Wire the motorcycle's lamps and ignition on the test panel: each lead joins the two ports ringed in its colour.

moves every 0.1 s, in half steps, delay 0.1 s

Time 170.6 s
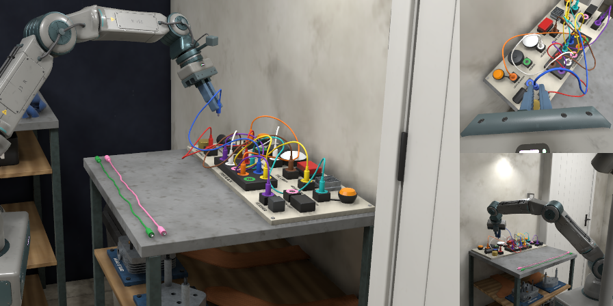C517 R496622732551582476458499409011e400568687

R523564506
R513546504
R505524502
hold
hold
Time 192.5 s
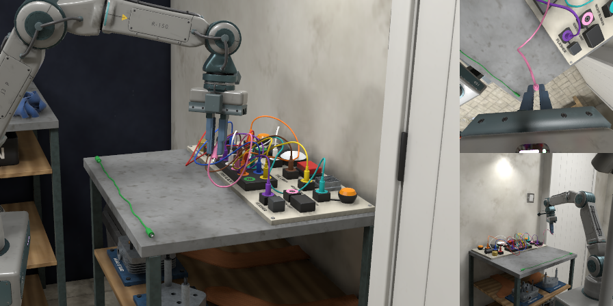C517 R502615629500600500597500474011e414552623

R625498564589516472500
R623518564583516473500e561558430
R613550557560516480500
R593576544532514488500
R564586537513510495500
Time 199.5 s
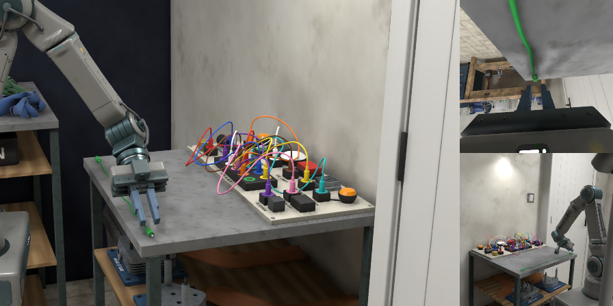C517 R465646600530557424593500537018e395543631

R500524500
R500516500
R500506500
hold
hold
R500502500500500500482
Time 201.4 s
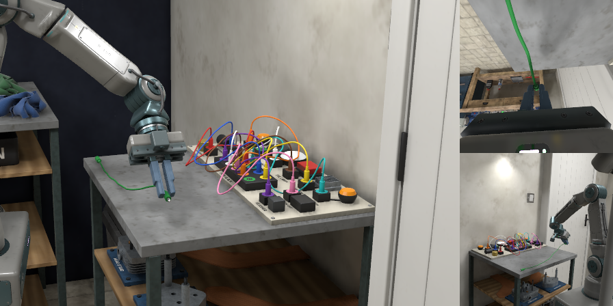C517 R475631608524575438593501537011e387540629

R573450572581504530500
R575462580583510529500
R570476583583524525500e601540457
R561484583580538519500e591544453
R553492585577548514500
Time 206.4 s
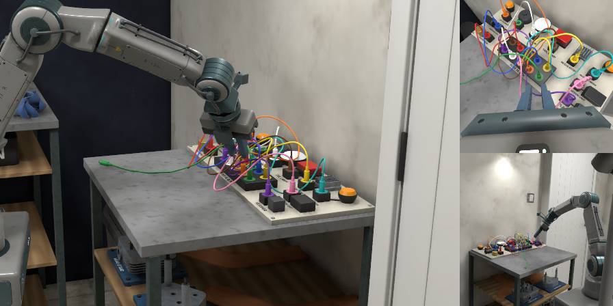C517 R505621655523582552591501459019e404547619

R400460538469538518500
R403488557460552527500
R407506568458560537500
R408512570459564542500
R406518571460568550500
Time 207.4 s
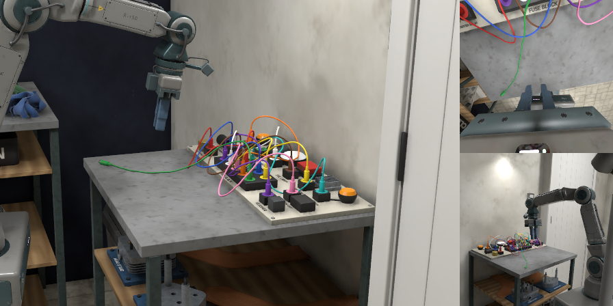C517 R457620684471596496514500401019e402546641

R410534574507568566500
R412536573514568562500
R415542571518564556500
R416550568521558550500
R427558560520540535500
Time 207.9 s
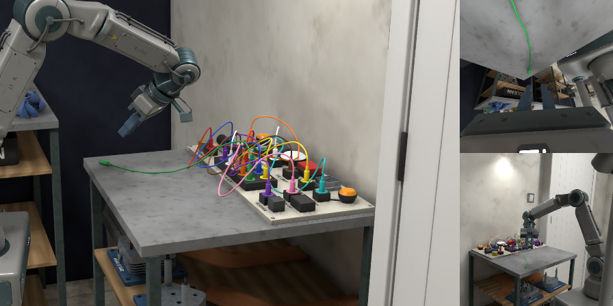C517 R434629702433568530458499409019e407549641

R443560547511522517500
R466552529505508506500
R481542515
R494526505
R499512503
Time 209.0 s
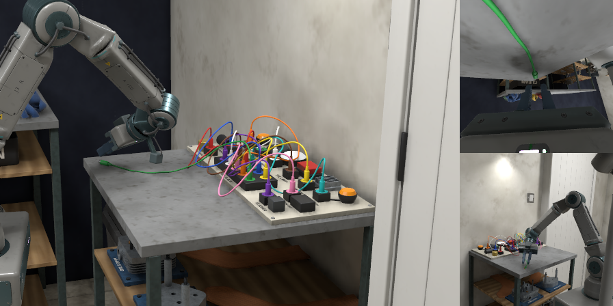C517 R423643710431557545446500416019e411551643

R500530500
R500524500
R500516500
hold
hold
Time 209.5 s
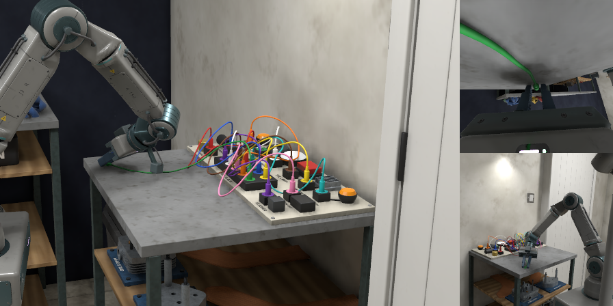C517 R424649710431557544446500416018e415554644

R500504500500500500482
hold
hold
hold
hold
hold
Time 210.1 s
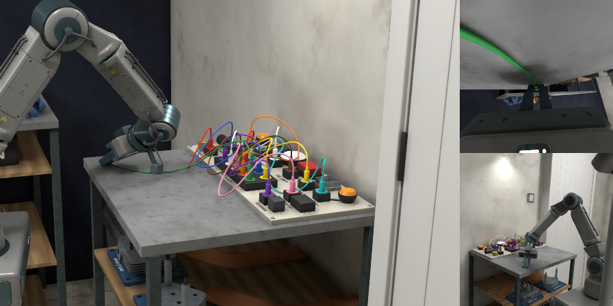C517 R424649710431557545446500416011e415554644

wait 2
R506488499
R513472500
R527446500499498498500
R540430499498500496500
R561414505492500484500
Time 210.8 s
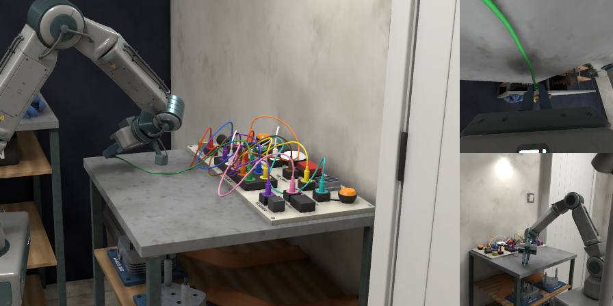C517 R429640710432558544446500416011e412552643

R577406510482500469500
R595406518469500453500
R612414521460500440500
R626424525455500431500
R634434528453498427500
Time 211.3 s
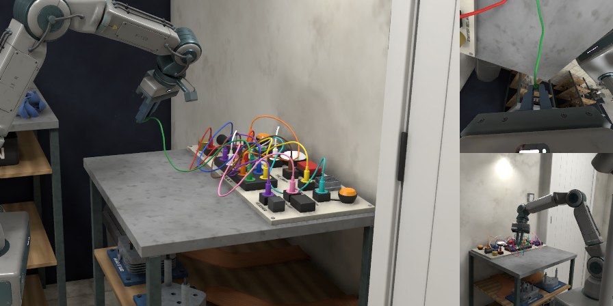C517 R454618714464590523447500416011e406550648

R643448528455496426500
R652458527454492425500
R657474525454488425500
R659490524456486424500
R654516519461486430500
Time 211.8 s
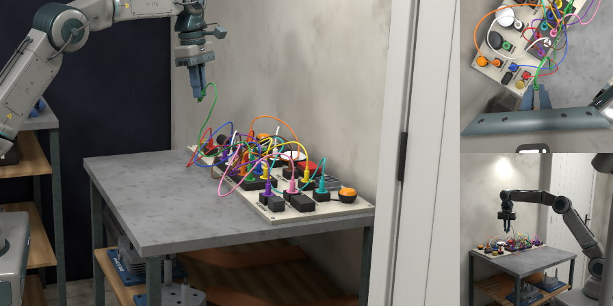C517 R491608721526596486453500412011e412562669

R642540519468488442500
R620574519481490463500
R597598517491490482500
R566600511
R542590507
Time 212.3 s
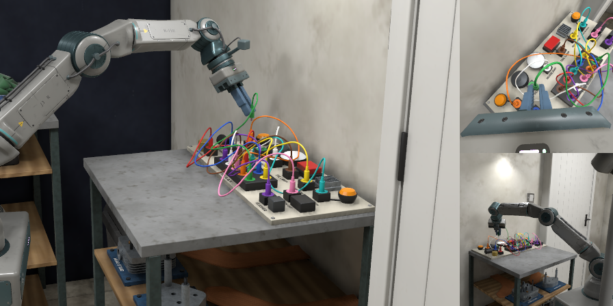C517 R519625725553581475459499409011e422578681

R524568508
R513546504
R505524502
R500510500
hold
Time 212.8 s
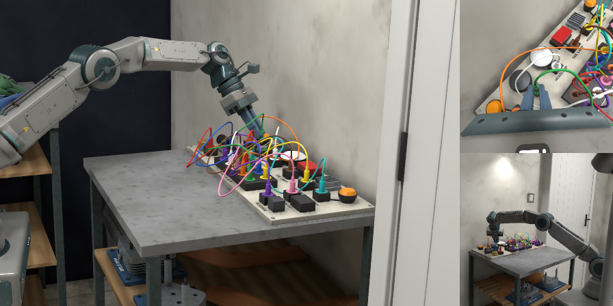C517 R522636727553581476460499409011e425583683

hold
hold
R502506499
R502514499501500502500
R502522499
R499522498
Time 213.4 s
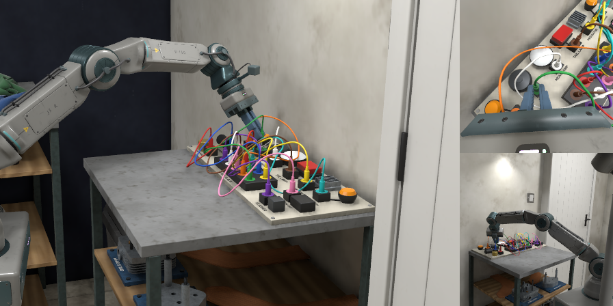C517 R522637726553581476460499408011e425584683

R499522498
R500522500
R500528500501500502500
R499534498
R499534498
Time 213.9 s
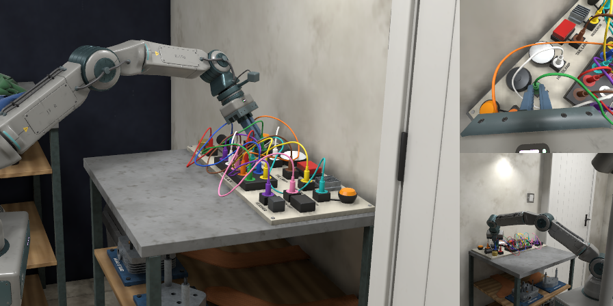C517 R522642726554581477460500408011e425584683

R498530501
hold
hold
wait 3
R499518498
R499506498
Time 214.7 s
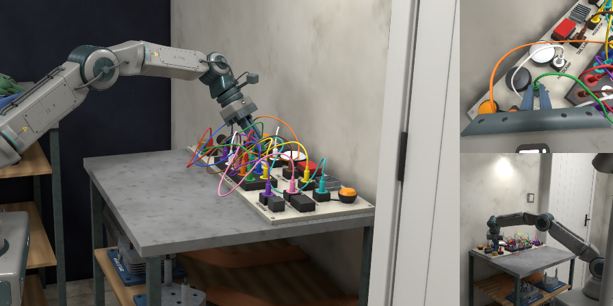C517 R522642726555580477460500408011e424584683

R499500498
R497498499500500504510
R497496499499500503508
hold
hold
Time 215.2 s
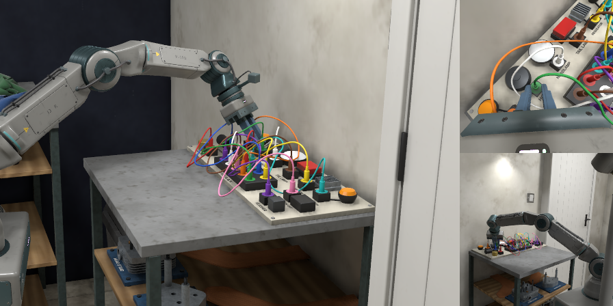C517 R522641726552582476460499408021e425584683

R500498500
R492488502
R483474506
R466454509
R450440508
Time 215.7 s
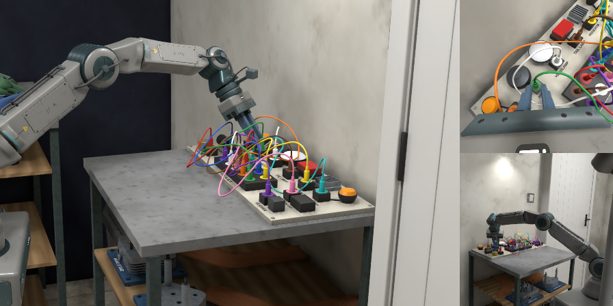C517 R520638727552582476460499408019e424583683

R431424502
R415414492
R400414480
R390420467501496502500
R388430454503478510500
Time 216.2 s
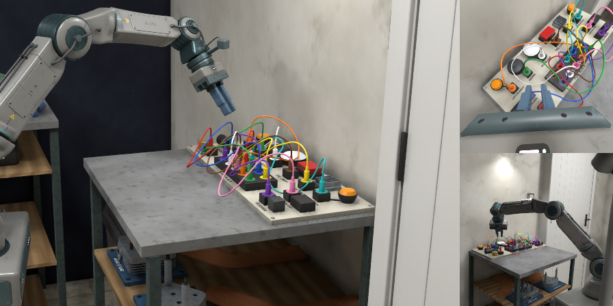C517 R500618725553582477460499408019e410565677

R390440444506458520500
R389448434508442528500
R388456427505434531540
R392462423500432531540
R400468424498436530540
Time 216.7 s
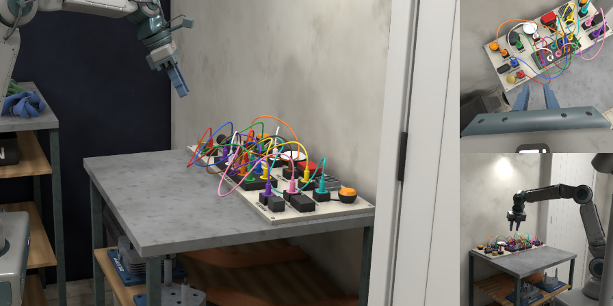C517 R469603707539592503508499400058e383541644

R414476434496448527540
R429482445497462520540
R449490459497478511513
R466494473498490505500
R484498486
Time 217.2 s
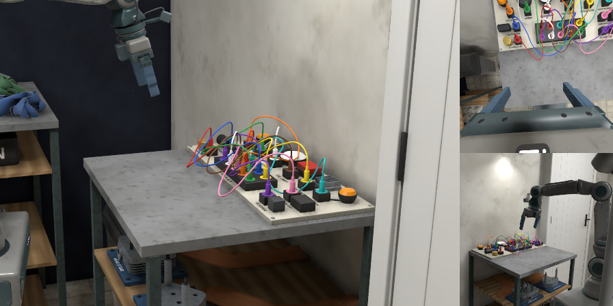C517 R453599695524596510537500407110e370538632

R495500496
hold
hold
hold
hold
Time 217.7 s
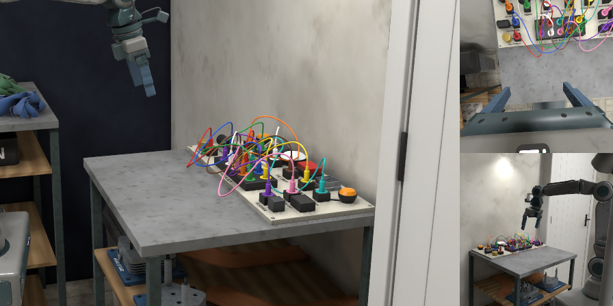C517 R452599694524597510537500407110e370538632

hold
hold
hold
hold
hold
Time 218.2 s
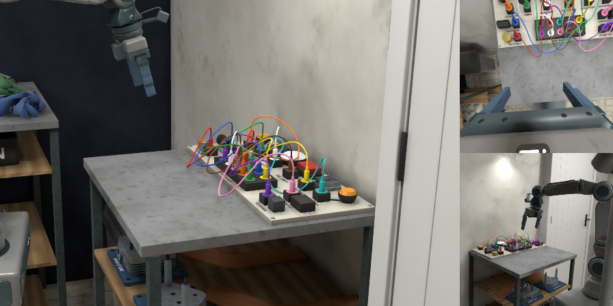C517 R452599694524597510537500407110e370538632

done
